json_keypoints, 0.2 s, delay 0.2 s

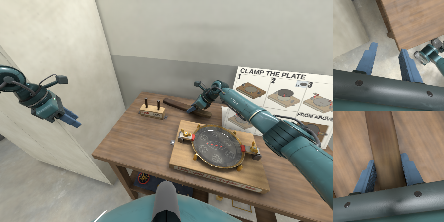R 665 -140 20, 29 49 -82, 86 -51 -1, 43. L 445 346 147, 22 -26 -94, -77 -64 0, 40. Base. Head 0 41. Camera 114 0 482, 75 0 -66, 0 -100 0
{"right": {"points": [631.2, -199.3, 119.0, 638.2, -124.2, 20.4, 692.7, -156.5, 20.1]}, "left": {"points": [419.5, 377.7, 259.5, 422.3, 327.0, 146.7, 468.5, 365.3, 146.6]}, "base": [0.0, 0.0, 0.000], "head": [-0.002, 0.715]}

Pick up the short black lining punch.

{"right": {"points": [604.6, -201.8, 187.1, 601.9, -113.6, 101.4, 646.8, -139.9, 89.6]}, "left": {"points": [419.1, 377.8, 259.8, 422.0, 327.1, 147.0, 468.2, 365.4, 146.9]}}
